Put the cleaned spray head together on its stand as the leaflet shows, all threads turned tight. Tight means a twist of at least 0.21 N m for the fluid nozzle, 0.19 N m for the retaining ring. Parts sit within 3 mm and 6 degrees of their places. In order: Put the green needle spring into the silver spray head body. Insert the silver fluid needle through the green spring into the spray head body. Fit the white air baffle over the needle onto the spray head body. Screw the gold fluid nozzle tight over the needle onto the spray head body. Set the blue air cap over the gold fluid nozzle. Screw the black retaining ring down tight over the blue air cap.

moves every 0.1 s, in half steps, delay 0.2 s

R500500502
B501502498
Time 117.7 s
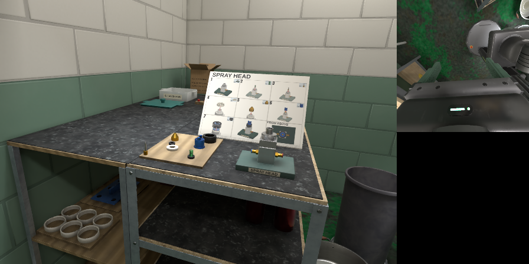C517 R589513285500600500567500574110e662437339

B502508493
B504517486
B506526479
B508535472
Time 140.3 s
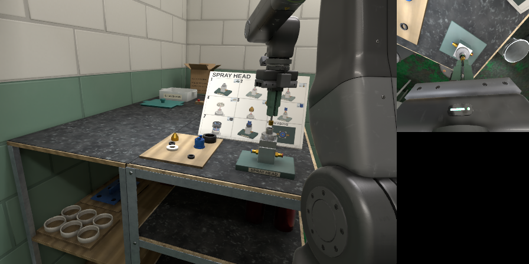C517 R558543424500600500596500529005e548443342

hold
R498498498
hold
R498500498
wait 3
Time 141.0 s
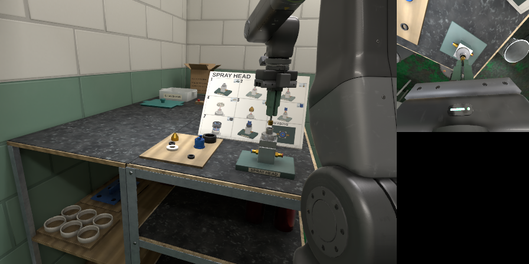C517 R557544424500600500596500529005e548443342

hold
R500502496
R500506496
R500508498
R500510498
R500510498
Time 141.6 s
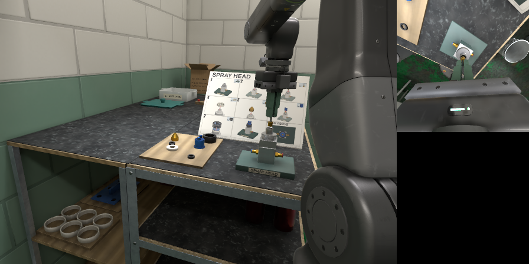C517 R557545424500600500596500529005e548443342

R500510498
R500510498
R500510498
R500510498
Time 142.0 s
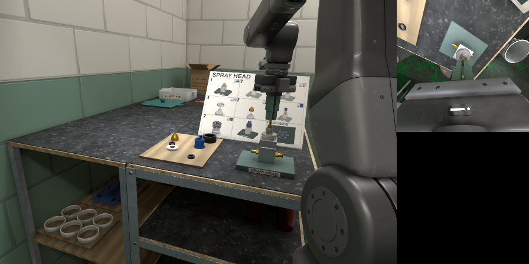C517 R557547424500600500596500529005e548444344

R500510498
R500510498
R500510498
R502510498
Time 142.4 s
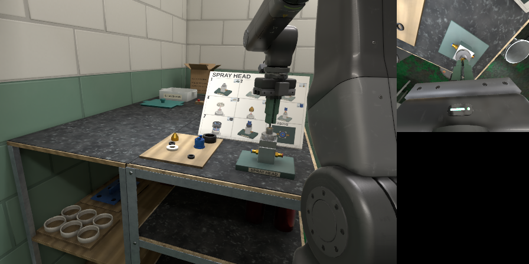C517 R557550424500600500596500529005e548444345

R502508498
R500508496
R500508496
hold
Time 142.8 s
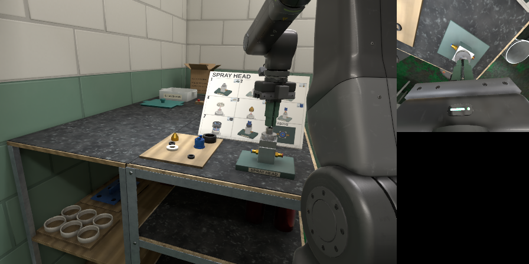C517 R557552424500600500596500529005e548445346

hold
hold
R500498498500500500515
hold
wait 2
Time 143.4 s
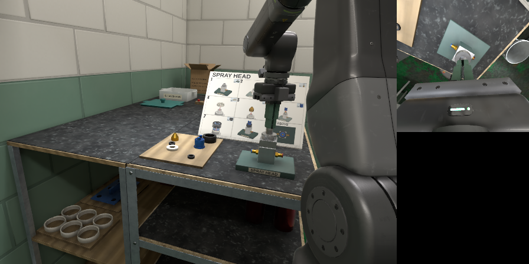C517 R557553424500600500596500529005e548445346

hold
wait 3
R500476498
R494454503500498500540
R465450517500490500500
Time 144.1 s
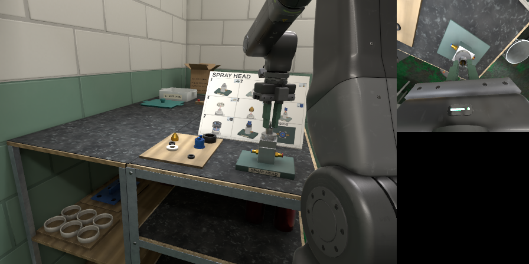C517 R557552424500600499596500529020e548445345

R433464536500480500500
R410492550500472500500
R401516557500470500500
R397534557500470500500
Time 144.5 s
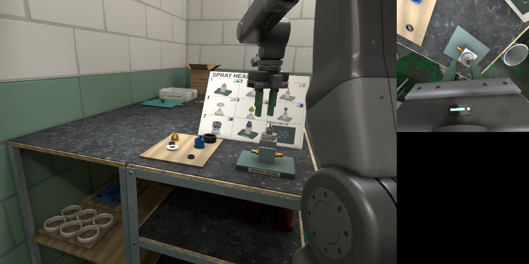C517 R548543430500600500592500539054e544446348

R396542553502470502500
R394542546502468502500
R389538536500468502500
R384534524500468500500
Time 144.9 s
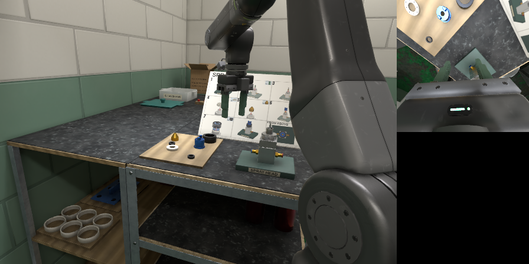C517 R523552443500600500579500561060e533454360

R381532515502468500500
R382530511502468502500
R388528510500470502500
R408528508500476502500
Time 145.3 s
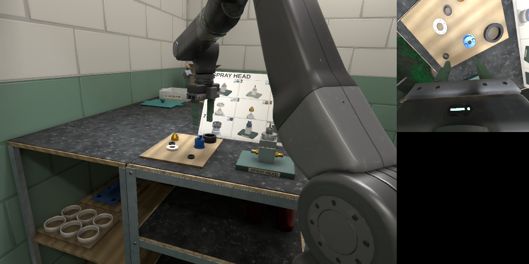C517 R501559447501600500565500576060e520462367

R432530504500482502500
R462532501500490502500
R484532501500496500500
R498520500
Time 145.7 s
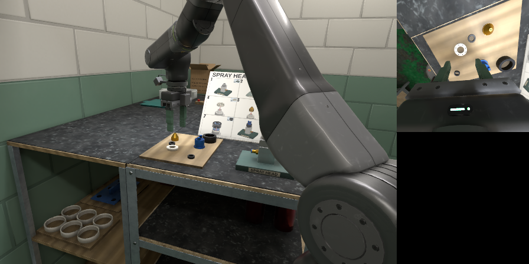C517 R482565449500600500551500586060e511469370

hold
hold
hold
hold
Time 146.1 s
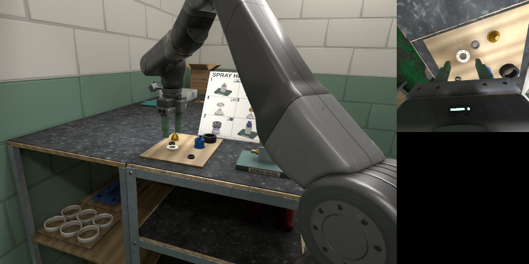C517 R481569450500600500550500586060e510470371

hold
R504498498
hold
R504498500
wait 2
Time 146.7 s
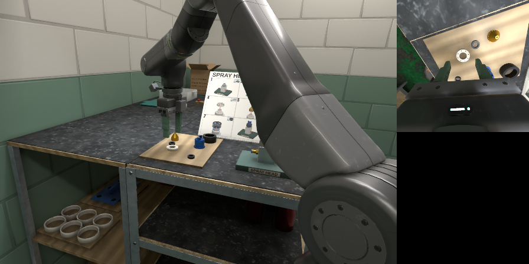C517 R481569450500600500550500586060e510470371

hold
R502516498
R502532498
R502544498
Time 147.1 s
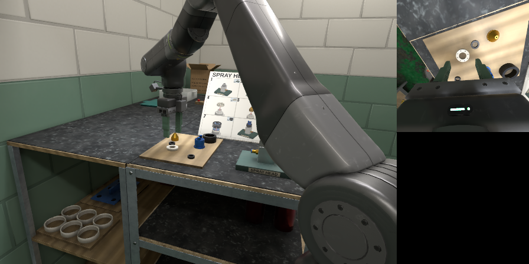C517 R481570450500600500550500586060e510471372

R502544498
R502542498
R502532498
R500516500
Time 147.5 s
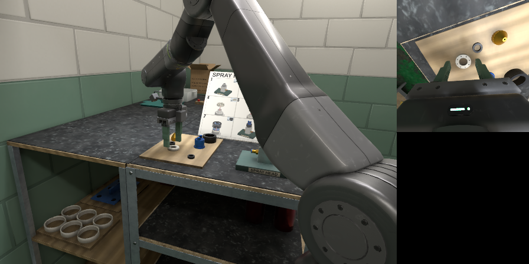C517 R481581450500600499550500586060e509474375

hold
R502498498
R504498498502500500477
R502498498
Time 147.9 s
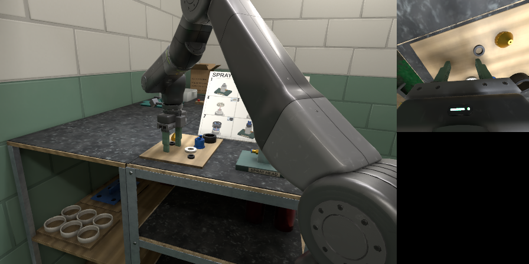C517 R481582450500600500550500586060e508475375

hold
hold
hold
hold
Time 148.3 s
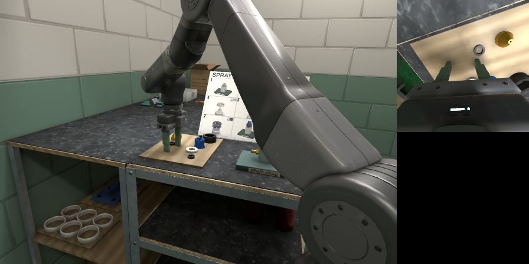C517 R481582450501600500550499586037e508475375

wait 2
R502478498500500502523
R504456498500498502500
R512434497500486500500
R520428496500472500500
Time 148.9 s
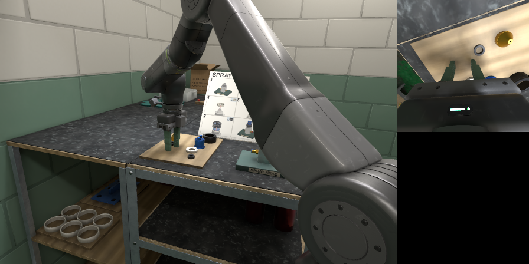C517 R481580450500600500550500586037e509473374

R534450493500450500500
R543482490500432500500
R547500488500426500500
R547502488500426500500
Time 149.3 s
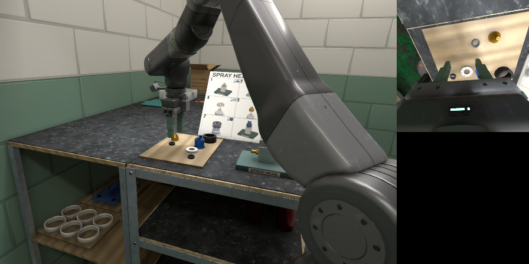C517 R486568449500600500524500597060e514467370

R543500490500432500500
R537500491500442498500
R527500492500456498500
R520500494500470500500
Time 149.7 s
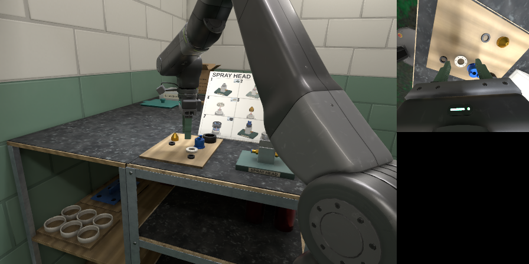C517 R495569447500600500473500596060e518464369

hold
R504498498500496500500
hold
hold
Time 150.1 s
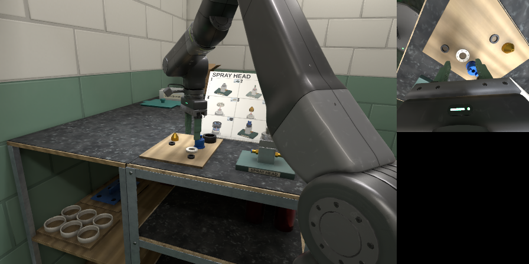C517 R499569446500600500456500590060e520464369

hold
hold
R502516498
R502534498
R502546498
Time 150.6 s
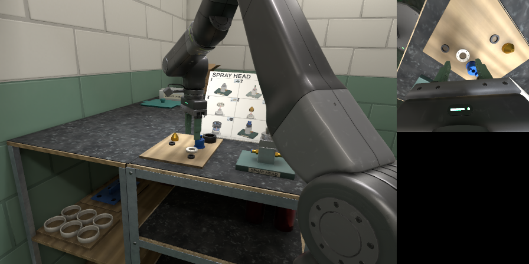C517 R499570446500600500456500590060e519464369

R500546498
R500540498
R502530498
R502516498
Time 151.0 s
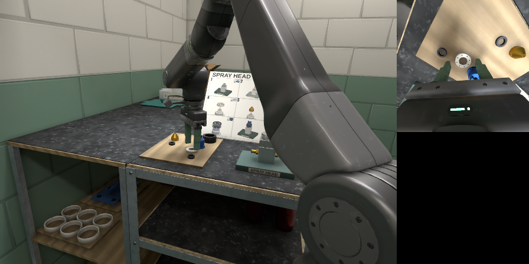C517 R499581446500600500456500590060e517468372

hold
hold
R502498498500500500477
hold
hold
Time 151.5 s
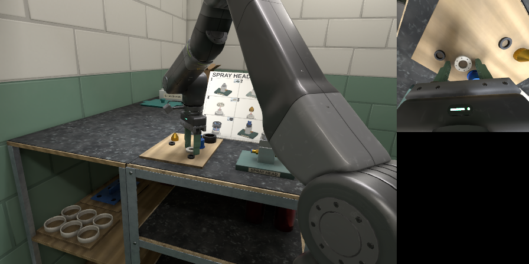C517 R499582446500600500456500590060e517469373

hold
hold
hold
hold
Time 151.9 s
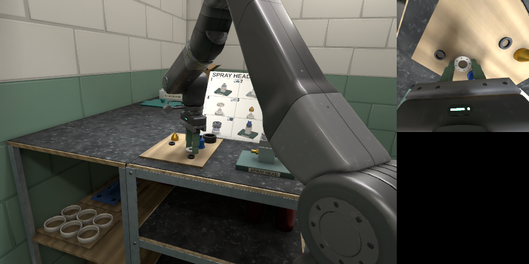C517 R499582446500600500456500590040e517469373

R502498498500500500495
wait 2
R500476500
R502450498
R510422495
R523406490
R551404481
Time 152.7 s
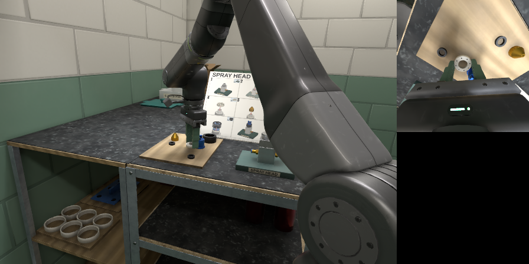C517 R499573445500600500456500590040e519465370

R578414473
R597428465
R603440463
R605444461
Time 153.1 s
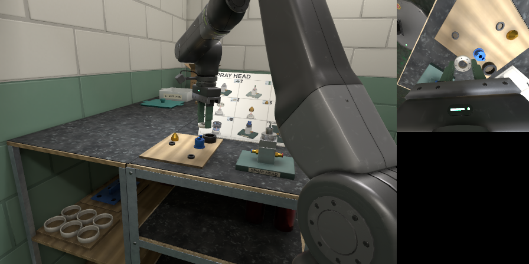C517 R514555440500600500456500590040e530454359

R605446462
R599454463
R589466466
R580480471
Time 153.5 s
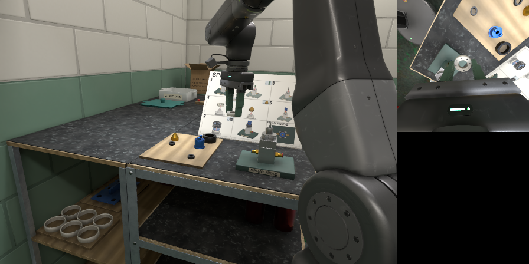C517 R538543431500600500456500590040e541446348

R574488473
R568498474
R560502477
R541512482
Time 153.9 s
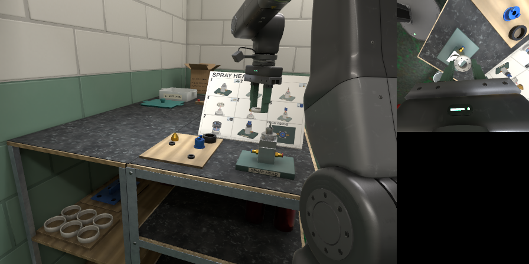C517 R552541426500600500456500590040e547444343

R521516490
R508522495
R502520498
R500512498
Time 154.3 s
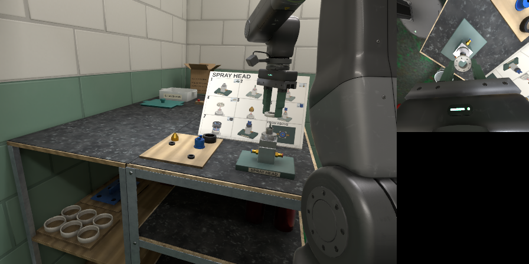C517 R558545424500600499456500590040e548443343

hold
R500500498
hold
hold
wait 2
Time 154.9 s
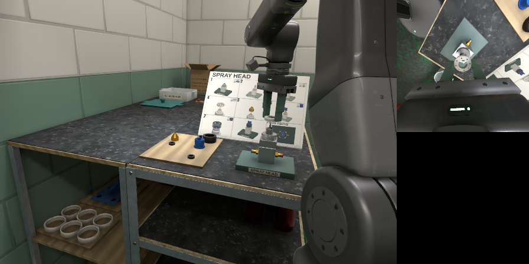C517 R558546424500600500456500590040e548444343

R498498498
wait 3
R500502496
R500504496
R500506498
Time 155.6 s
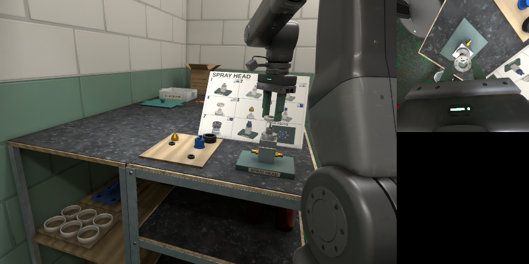C517 R558547424500600500456500590040e548444343

R500508498
R500510498
R500510498
R500510498
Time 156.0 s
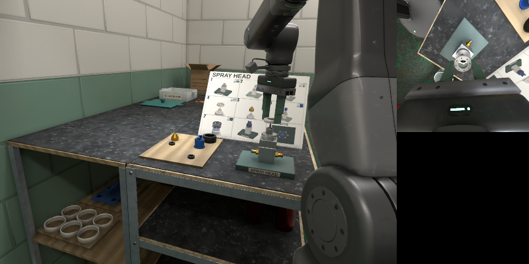C517 R558549424500600500456500590040e548444344

R500510498
R500510498
R500510498
R500510498
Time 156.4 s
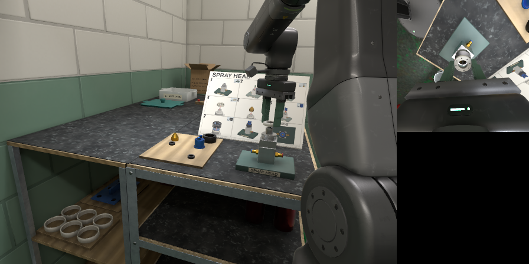C517 R558551424500600500456500590040e548445346

R500510498
R500510498
R500510498
R500510498
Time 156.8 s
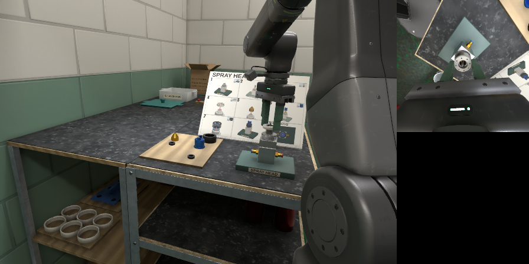C517 R558553424500600500456500590040e548445347

R500510498
R502510498
R502510498
R500508498
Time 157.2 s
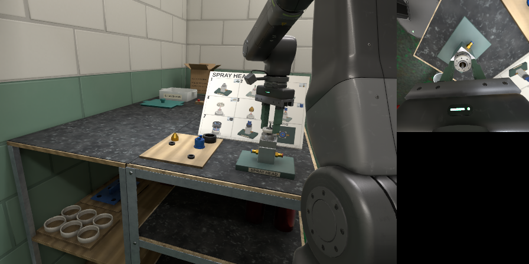C517 R558556424500600499456501590040e548446348

hold
hold
R500500496502500500514
hold
hold
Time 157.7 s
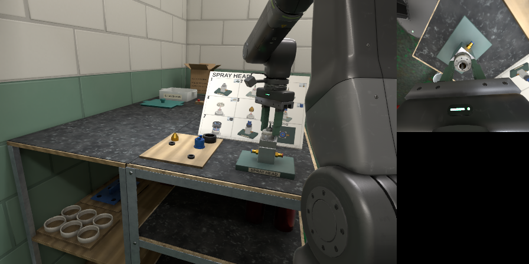C517 R558557424500600500456500590040e548446348

hold
hold
hold
R500474498
R496450500500500500492
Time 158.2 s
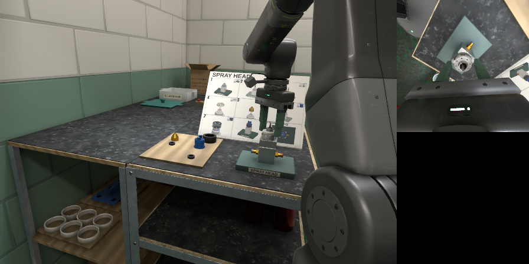C517 R558557424500600500456500590054e548446348

R483434510500496500500
R462434523500492500500
R430458542500488500500
R405490559500484500500
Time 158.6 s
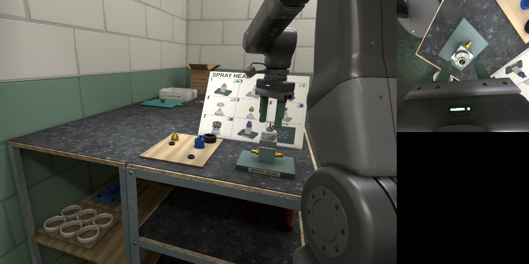C517 R554545427500600500453500588046e547444344

R395516566498482500500
R397526565500482502500
R397530563500482502500
R397532563502482502500
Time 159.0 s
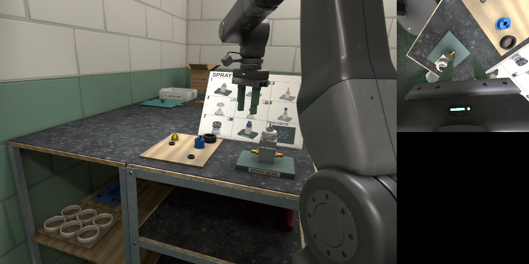C517 R536545439501600499444501583046e538450356

R397534563502482500500
R399534563500482500500
R399534563500482502500
R401532563502482502500
